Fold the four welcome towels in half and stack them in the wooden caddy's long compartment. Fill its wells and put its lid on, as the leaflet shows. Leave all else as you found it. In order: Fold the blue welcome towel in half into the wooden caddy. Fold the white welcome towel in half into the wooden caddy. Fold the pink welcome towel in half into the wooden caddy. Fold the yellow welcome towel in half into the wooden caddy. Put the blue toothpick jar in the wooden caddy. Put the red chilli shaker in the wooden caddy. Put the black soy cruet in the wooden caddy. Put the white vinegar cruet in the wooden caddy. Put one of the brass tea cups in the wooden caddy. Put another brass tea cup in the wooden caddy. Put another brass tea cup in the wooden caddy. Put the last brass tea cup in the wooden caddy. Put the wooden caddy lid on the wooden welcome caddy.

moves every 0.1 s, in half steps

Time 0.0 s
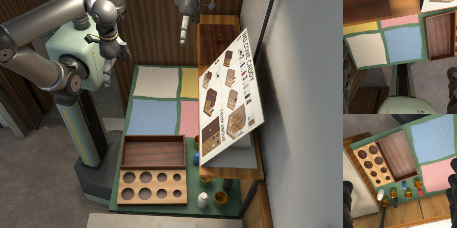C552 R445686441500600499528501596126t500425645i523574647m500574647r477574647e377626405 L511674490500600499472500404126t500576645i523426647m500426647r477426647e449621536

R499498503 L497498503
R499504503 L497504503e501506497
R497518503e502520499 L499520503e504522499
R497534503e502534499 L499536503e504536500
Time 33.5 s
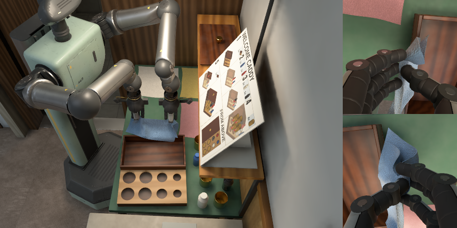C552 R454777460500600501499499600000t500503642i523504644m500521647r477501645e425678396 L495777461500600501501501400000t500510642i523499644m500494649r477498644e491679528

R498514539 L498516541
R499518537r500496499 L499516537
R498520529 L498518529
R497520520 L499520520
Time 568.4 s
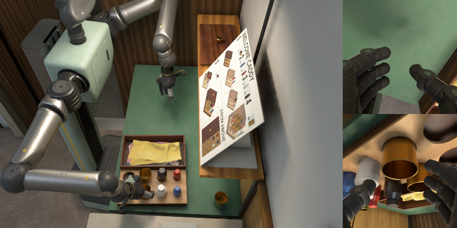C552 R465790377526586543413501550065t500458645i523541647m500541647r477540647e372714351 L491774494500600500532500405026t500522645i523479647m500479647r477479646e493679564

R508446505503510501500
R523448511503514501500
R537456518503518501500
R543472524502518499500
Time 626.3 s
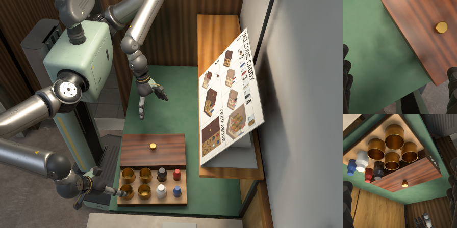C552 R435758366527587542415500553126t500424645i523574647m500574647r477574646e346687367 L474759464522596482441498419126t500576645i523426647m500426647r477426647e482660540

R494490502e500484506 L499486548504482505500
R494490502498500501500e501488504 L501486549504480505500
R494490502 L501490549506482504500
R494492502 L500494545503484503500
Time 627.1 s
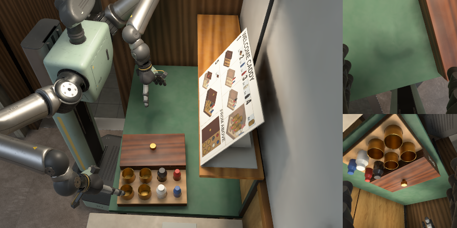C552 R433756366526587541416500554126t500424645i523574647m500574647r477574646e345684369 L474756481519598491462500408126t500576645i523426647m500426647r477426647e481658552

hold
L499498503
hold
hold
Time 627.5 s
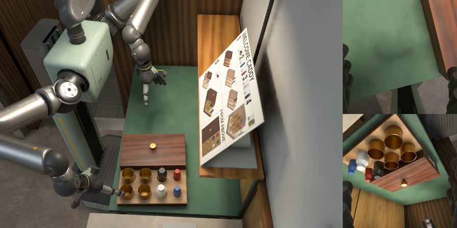C552 R433756365526587541416500554126t500424645i523574647m500574647r477574646e345684369 L474756481519598492462500408126t500576645i523426647m500426647r477426647e481658553

hold
hold
hold
hold
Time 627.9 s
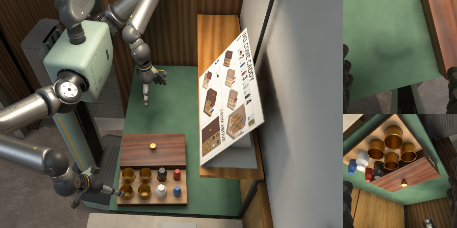C552 R433756365526587541416500554126t500424645i523574647m500574647r477574646e345684369 L474756481519598492462500408126t500576645i523426647m500426647r477426647e481658553

done
